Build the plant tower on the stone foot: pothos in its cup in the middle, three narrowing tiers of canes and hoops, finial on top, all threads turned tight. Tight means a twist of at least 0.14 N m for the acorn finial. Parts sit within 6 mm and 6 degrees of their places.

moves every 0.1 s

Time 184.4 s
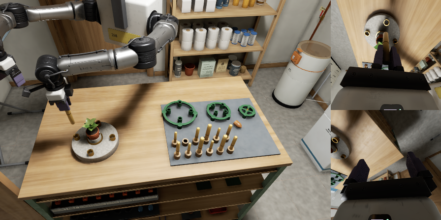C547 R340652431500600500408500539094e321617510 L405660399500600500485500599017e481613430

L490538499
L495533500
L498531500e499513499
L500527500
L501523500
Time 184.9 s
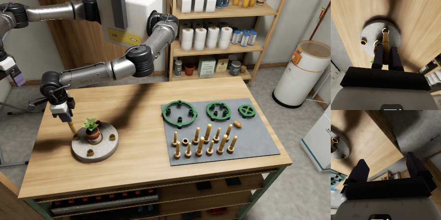C547 R340652431500600500408500539094e321617510 L402675400500600500485500599017e478621429

L500514500
L500505500
hold
hold
L500507500
L500514500
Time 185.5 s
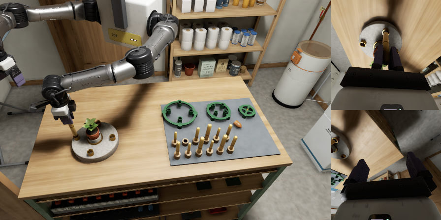C547 R340652431500600500408500539094e321617510 L403679399500600500485500599017e478624429

L500518500
L500516500
L500510499
hold
hold
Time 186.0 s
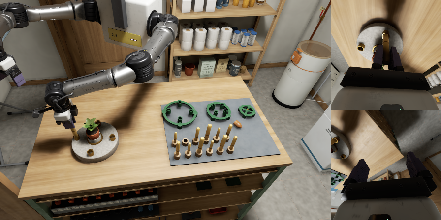C547 R340652431500600500408500539094e321617510 L403685399500600500485500599017e478628429

L500501500
L500501500500500500514
hold
hold
hold
hold
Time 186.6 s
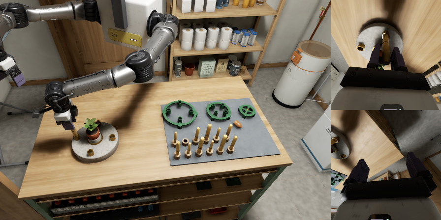C547 R340652431500600500408500539094e321617510 L403685399500600500485500599031e478628429

hold
hold
hold
L501485500
L503472500
L510467498e511480498
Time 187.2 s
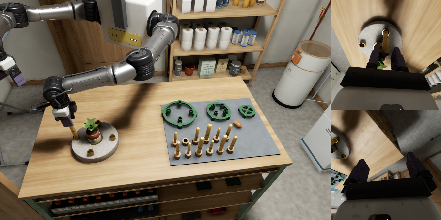C547 R340652431500600500408500539094e321617510 L403678399500600500486500599031e479625429

L520474498500500500503e520481496
L535485497e538487494
L548497496e550494493
L556504494e555499494
L559504495e556499497
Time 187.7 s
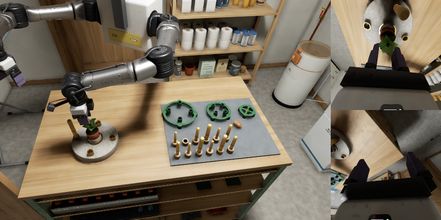C547 R340652431500600500408500539094e321617510 L425673397500600500485500599034e498619426

L559504495e558500501
L559504495e555501504
L559504494e553502507
L559504494e552502510
L558504495e549503512
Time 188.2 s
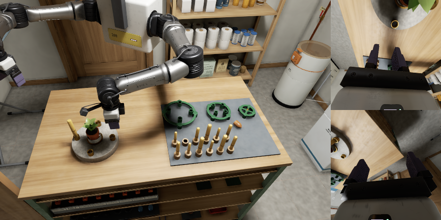C547 R340652431500600500408500539094e321617510 L455675394500600500486500599034e526620428

L558503495e548502515
L559504495
L560503494
L559504495
L559504495
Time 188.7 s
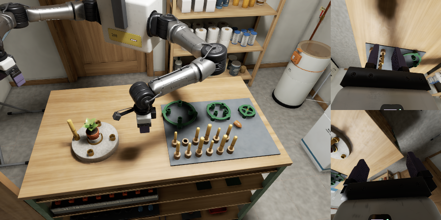C547 R340652431500600500408500539094e321617510 L486677392500600500485500599034e550622438

L558504495e538504524
L559503494e534502524
L558503494
L559504495500500500500
L559504495
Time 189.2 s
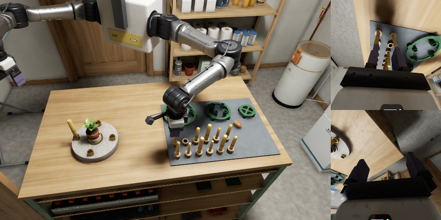C547 R340652431500600500408500539094e321617510 L516679389499600500486500599034e567625450

L559504494
L557503494
L554504495
L540507497
L524509498
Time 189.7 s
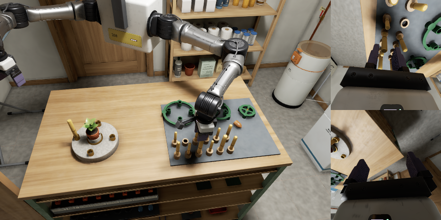C547 R340652431500600500408500539094e321617510 L541682387499600500486500599034e577628460

L510507499
hold
hold
L500500500
L500502500
L500510500
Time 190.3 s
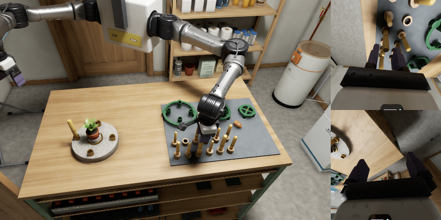C547 R340652431500600500408500539094e321617510 L543684386500600500486500599034e578629460

L500519500e498501498
L500524501e497501498
L500521500
L501513500
hold
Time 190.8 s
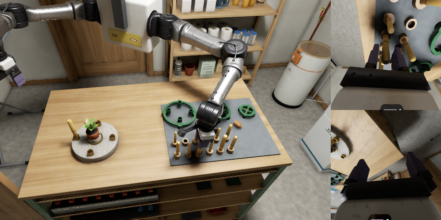C547 R340652431500600500408500539094e321617510 L543693387500600500486500599034e577630459

L500500500
L499500500500500500466
hold
L500500500
hold
hold
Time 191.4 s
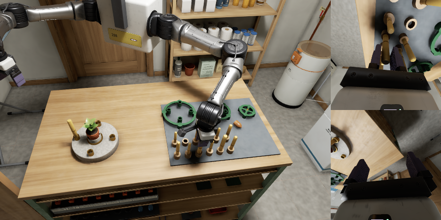C547 R340652431500600500408500539094e321617510 L543693387500600500486500599021e577630459

hold
hold
hold
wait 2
L500486500
L500472500
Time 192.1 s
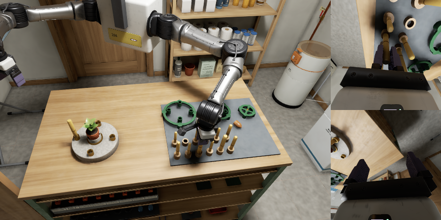C547 R340652431500600500408500539094e321617510 L543689387500600500486500599017e577630460

L498459500
L495453501
L486450504
L476452507
L464464510
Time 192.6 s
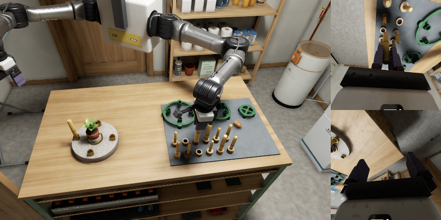C547 R340652431500600500408500539094e321617510 L536666389500600500485500599017e577626460

L455476512e490487490
L448489514
L446496515500500500500
L445502516
L445504516
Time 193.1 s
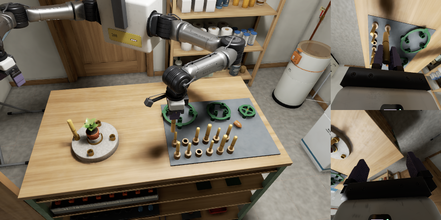C547 R340652431500600500408500539094e321617510 L509662396500600500485500599017e570621453

L445505516
L445506515e474493479
L445507515e472492479
L446507515e468494478
L446508515e465495478
